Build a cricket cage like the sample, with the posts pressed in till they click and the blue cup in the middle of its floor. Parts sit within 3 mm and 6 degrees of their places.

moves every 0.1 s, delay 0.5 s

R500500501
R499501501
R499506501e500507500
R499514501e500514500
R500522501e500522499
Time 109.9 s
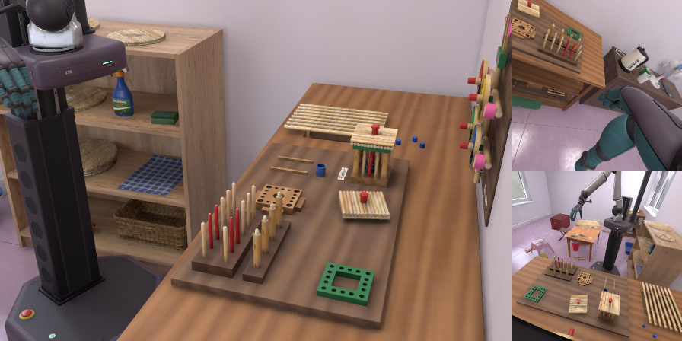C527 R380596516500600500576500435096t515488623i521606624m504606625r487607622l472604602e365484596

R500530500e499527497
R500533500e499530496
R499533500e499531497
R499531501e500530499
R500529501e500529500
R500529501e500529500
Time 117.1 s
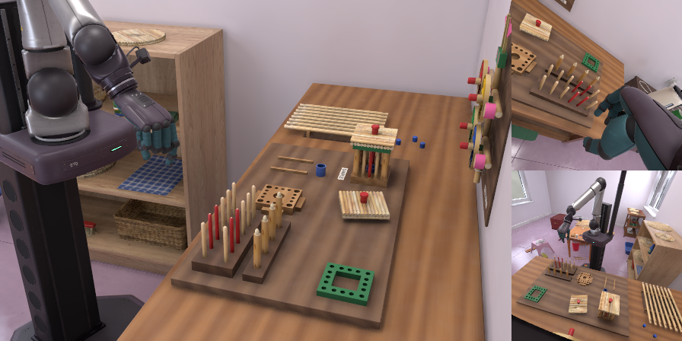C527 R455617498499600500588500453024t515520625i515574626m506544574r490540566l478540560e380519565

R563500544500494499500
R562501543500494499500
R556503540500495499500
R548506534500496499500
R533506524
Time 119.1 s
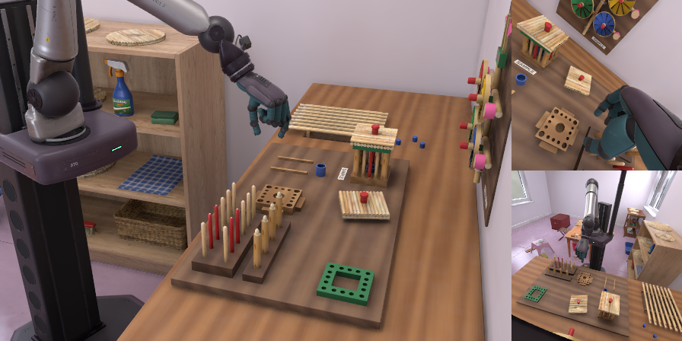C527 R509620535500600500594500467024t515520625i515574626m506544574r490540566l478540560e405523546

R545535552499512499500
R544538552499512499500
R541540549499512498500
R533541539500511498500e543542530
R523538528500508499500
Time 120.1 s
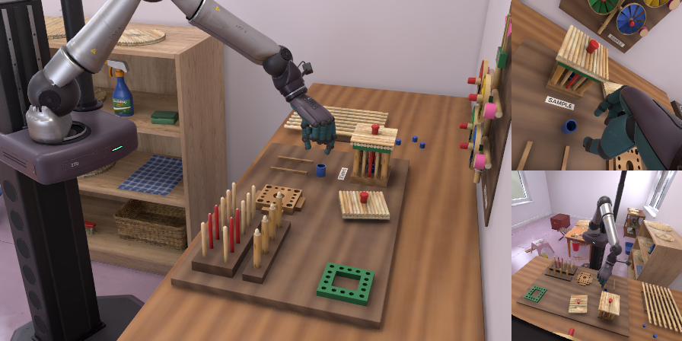C527 R540647570501600499581499441024t515520625i515574626m506544574r490540566l478540560e443544567

hold
hold
hold
R498498500
R497498500
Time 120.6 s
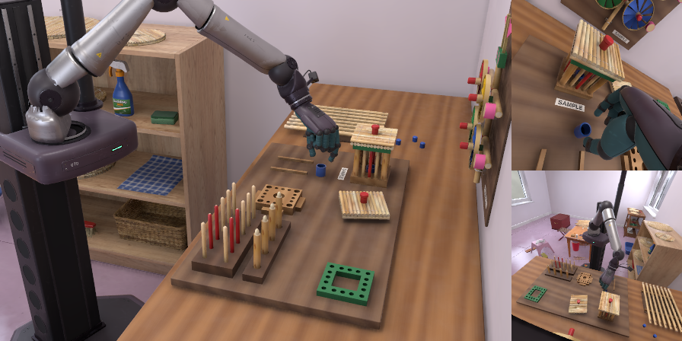C527 R543652573501600499579498438024t515520625i515574626m506544574r490540566l478540560e448550570

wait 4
R499507500
R499515500
R499521500
R499520500
R499514500
hold
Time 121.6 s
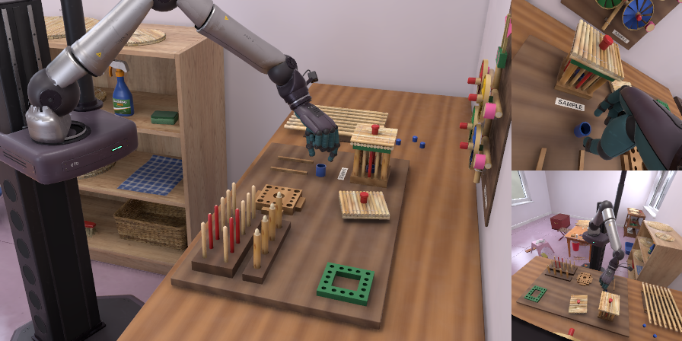C527 R543652573501600499579498438024t515520625i515574626m506544574r490540566l478540560e448549570

hold
hold
hold
Rt500514500i500488500
hold
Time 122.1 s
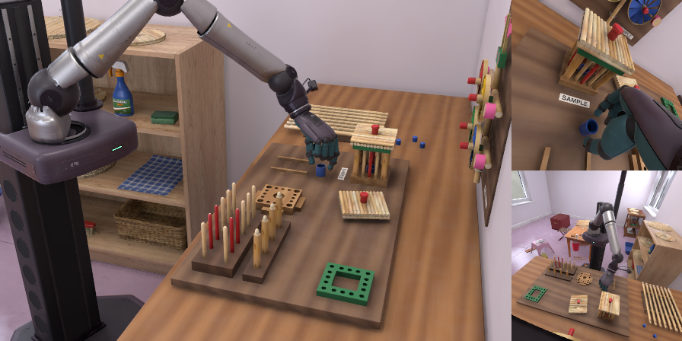C527 R543659573501600499579498438024t515520625i515574626m506544574r490540566l478540560e450552572

Rt500506500
Rt501504498i501495498m500500499r500500499l501500499
Rt501509497i501491497m500500497r500500497l501500498
Rt501513496i501490497l501500497
R498494499m500500497r500500497
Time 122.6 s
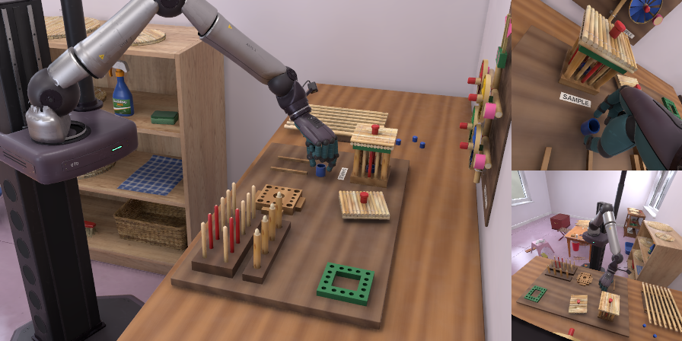C527 R543660573501600499579498438014t515527625i515568626m506544574r490540566l478540560e450553572

R497483497i502489497m500500497r500500497l500500498
R490474489m500500497r500500497l500500498
R480470476m500500497r500500497l500500498
R468475462
R461482452m500500497r500501497l500501498
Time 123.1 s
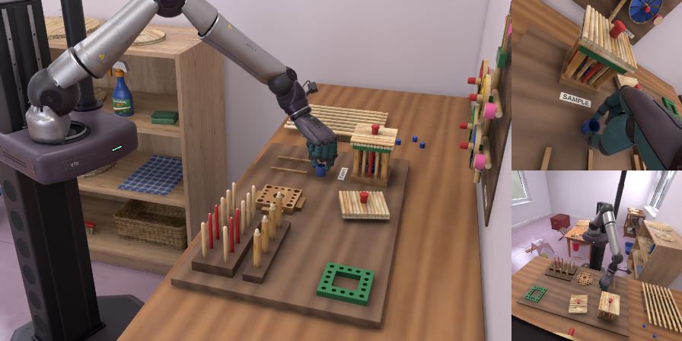C527 R543660573501600499579498438010t515530624i515565625m506544572r490540564l479540557e450553572

R457489447
R456494446m500500497r500501498l500501498
R455498446e475479482
R455501446m500501498r500501498l500501498
R459505452
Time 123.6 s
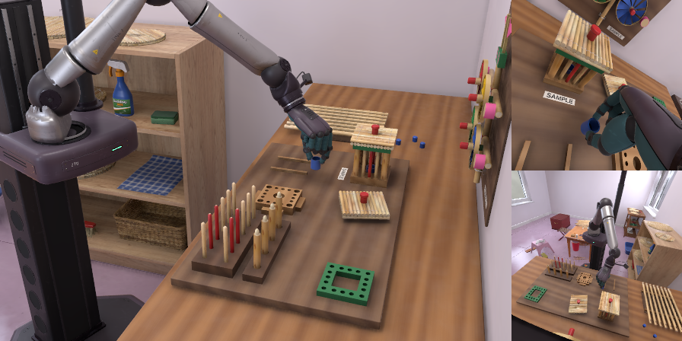C527 R537651566502600499579498438010t515530624i515565625m507544567r490540560l479540554e445546569

R468510462
R478512476r499501499
R487510487
hold
hold
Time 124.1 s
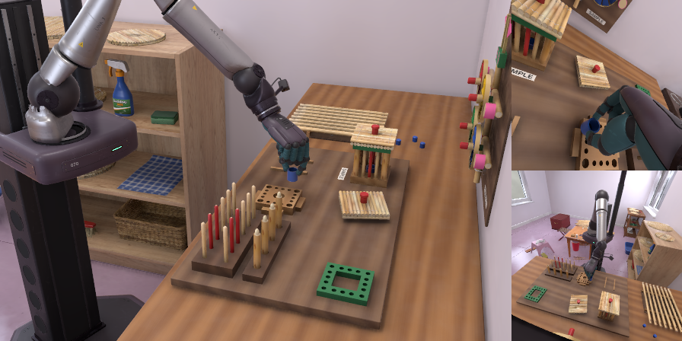C527 R522650547502600499579498439010t515530624i515565625m507544564r490541557l478541552e434536563

hold
R499499500
hold
hold
R499500500
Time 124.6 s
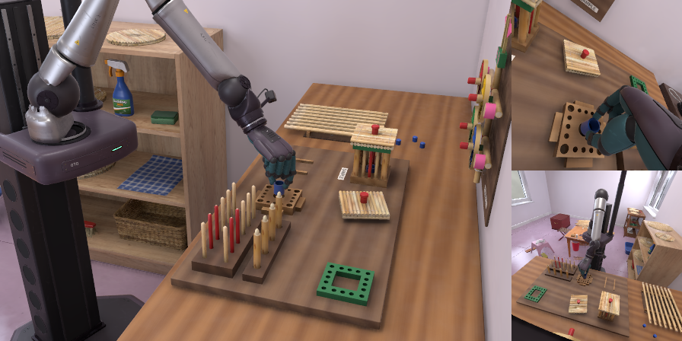C527 R514653537501600499579498439010t515530624i515565625m507545563r490542555l478542551e433535562

R499502500
R499504500
R499506500
R499507500
R499508500
R499509500
R499509500
R499507500
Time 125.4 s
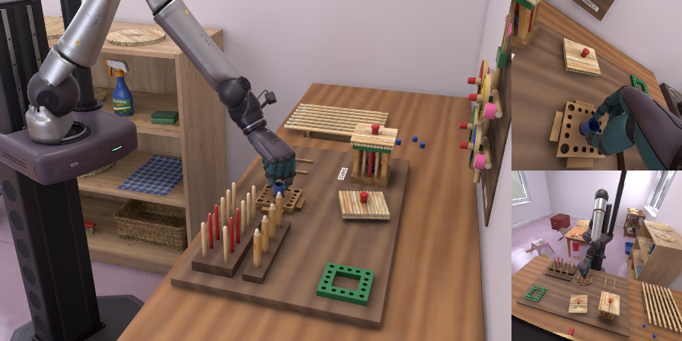C527 R514654537501600499579498439010t515530624i515565625m507545563r490542555l478542551e433535562

hold
hold
hold
hold
Rt500505499i501494499
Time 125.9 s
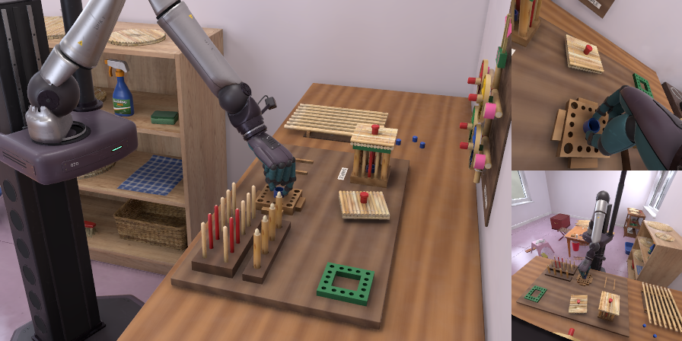C527 R514658537501600499579498439010t515530624i515565625m507545563r490542555l478542551e436537565

Rt499500500i500499500
Rt500498500i500502500
Rt500496500i500504500
Rt500494500i500506500m500499503r500499502l500499501
Ri500504500m500499506r500498506l501497503
Rm500500506r500499505l500499504
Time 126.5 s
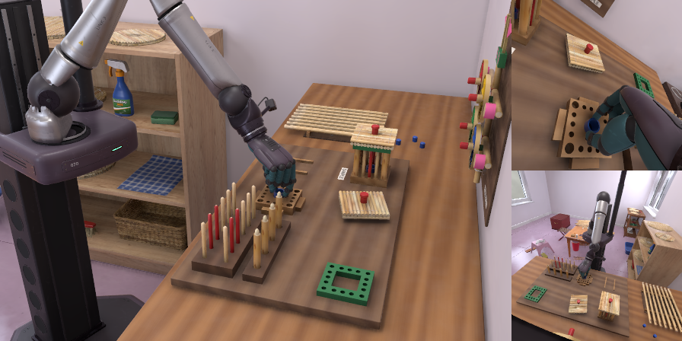C527 R514659537501600499579498439011t515529624i515566626m507545563r490542555l478542551e436538565

Rm500500506l501499503
R498493500t501504500i500497500m500500506r500500506l501499506
R498481500t501508499i501492499m500499503r500499504l501499504
R498466498t501502500i500497500m500500502r500499504l500500503
R498451495500500499500t500505499i500494499m499500500r501500500
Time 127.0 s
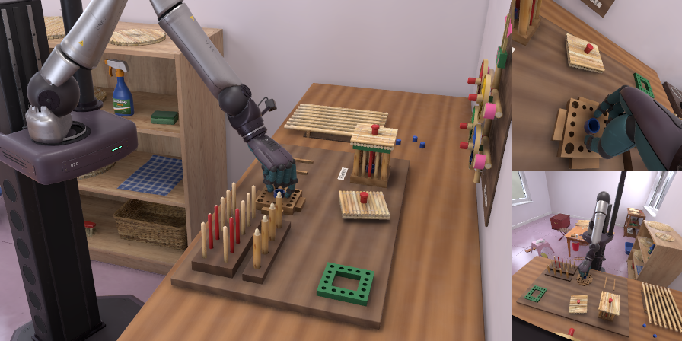C527 R514659537501600499579498439020t515523624i515572626m507544568r490541559l478540553e436538565

R498443487499500499500t500501500i500499500m500500501r500500501
R498441477t500505499i500494499m500500499r500500499l501500499
R497449464499500499500t499498501i499502501m500500501r500500501l501500501
R496463451
R496477441499500499500l500500501
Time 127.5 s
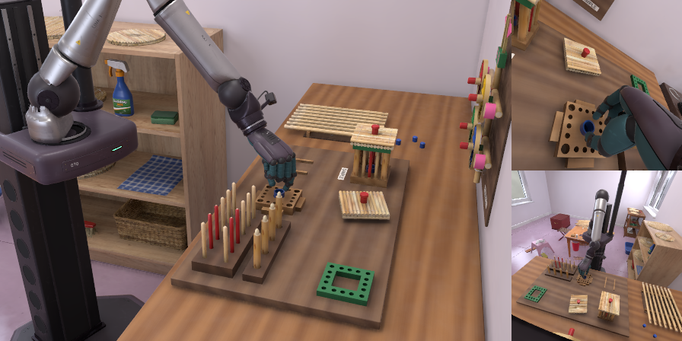C527 R514653537501600499579498438013t516527624i516567625m507543574r490540566l478539559e433535563

R496489436t500499500i500501500
R496498440499500499500
R496506451
R496508466
R497507481
